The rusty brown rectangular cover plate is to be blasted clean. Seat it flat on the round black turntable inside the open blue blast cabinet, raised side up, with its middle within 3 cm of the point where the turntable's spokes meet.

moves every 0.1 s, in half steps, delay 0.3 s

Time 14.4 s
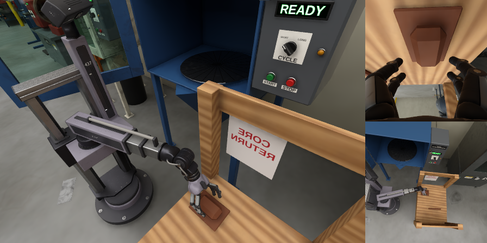C541 R509706344537585463571500571095t518445646i518555647m482555647r482445647e464654378

R500538500e500538500
R500522500e500522500
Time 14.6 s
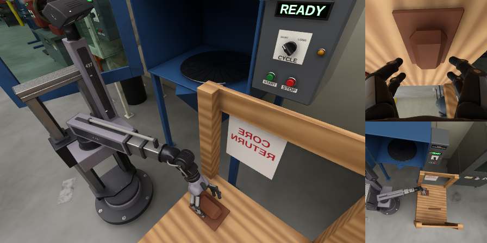C541 R509711344537586464571500571095t518445646i518555647m482555647r482445647e464659378

hold
hold
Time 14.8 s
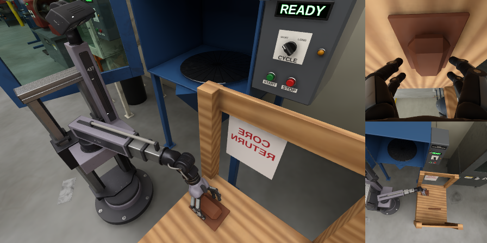C541 R509715344537585463571500571095t518445646i518555647m482555647r482445647e464663378

hold
hold
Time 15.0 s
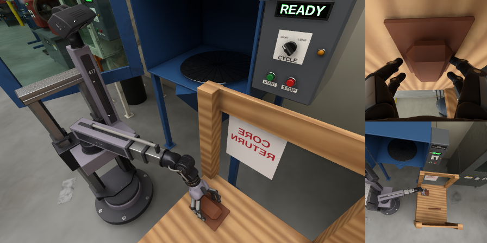C541 R509717344537585463571500571095t518445646i518555647m482555647r482445647e464664378

Rt500506500i500497500m500497500r500503500
Rt500508500i500495500m500495500r500505500
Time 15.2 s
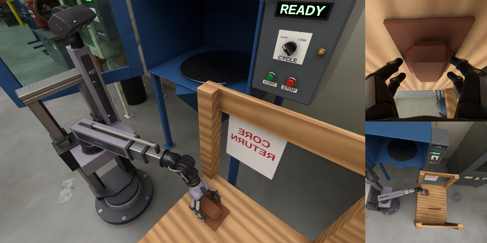C541 R509716344537585463571500571095t518445646i518555647m482555647r482445647e464664378

Rt500506500
Rt500502500i500495500m500495500r500505500
Ri500495500m500495500r500505500
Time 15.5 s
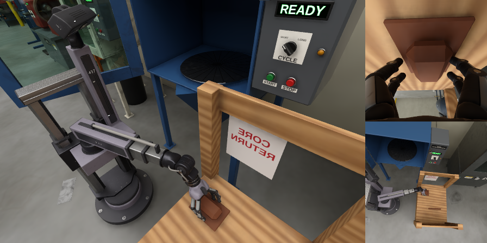C541 R509716344537585463571500571090t518448646i518554647m482554647r482446647e464664378

Ri500495500m500495500r500505500
Rt500502500i500495500m500495500r500505500
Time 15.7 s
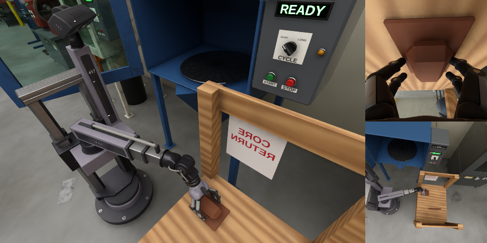C541 R509716344537585463571500571083t518452646i518550647m482550647r482450647e464664378

Rt500503500i500501500m500501500r500505500
Rt500503500i500501500m500501500r500505500
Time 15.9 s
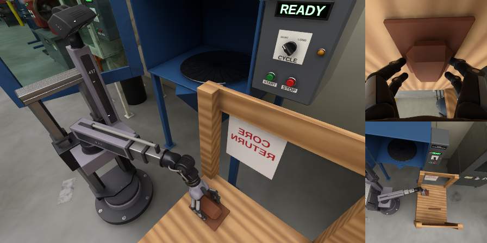C541 R509716344537585463571500571081t518451646i518548647m482548647r482452647e464664378

Rt500503500r500505500
Rt500504500r500505500
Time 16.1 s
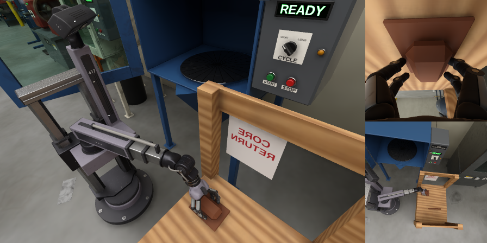C541 R509716344537585463571500571078t518453646i518547647m482547647r482456647e464664378

Rt500504500r500505500
Rt500505500r500505500
